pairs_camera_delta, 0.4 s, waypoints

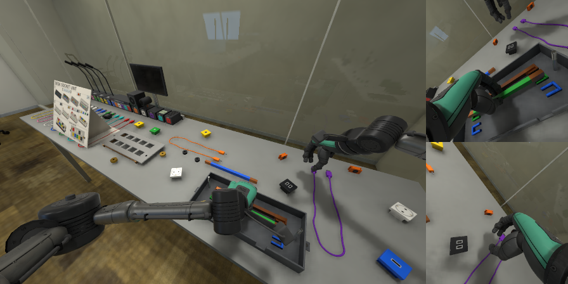R 345 76 496, 1 80 60, 10 -60 79, 27, tips 15 26 124, 24 68 125, 6 68 125, -10 40 66, -21 39 60. L 101 208 447, 7 75 66, -48 61 -63, 3, tips 15 -38 123, 24 -55 125, 6 -56 124, -10 -43 55, -22 -42 51. Base. Head 5 29. Camera 1279, -2 -79 -61

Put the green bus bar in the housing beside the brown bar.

R: position x=+0 y=+0 z=+0 grip=-1 thumb thumb_x=+0 thumb_y=+0 thumb_z=+0 index index_x=+0 index_y=-1 index_z=-1 middle middle_x=+0 middle_y=+0 middle_z=+0 ring ring_x=+0 ring_y=+1 ring_z=-1 little little_x=+0 little_y=+0 little_z=-1 | L: position x=+2 y=+10 z=+9 rotation rx=-1.5 ry=-1.4 rz=+0.6 grip=-3 thumb thumb_x=+9 thumb_y=-49 thumb_z=-35 index index_x=-9 index_y=+32 index_z=-21 middle middle_x=-1 middle_y=+29 middle_z=-21 ring ring_x=+0 ring_y=+1 ring_z=+1 little little_x=+1 little_y=+0 little_z=+0 | base forward=+0 left=+0 turn_left=+0.0
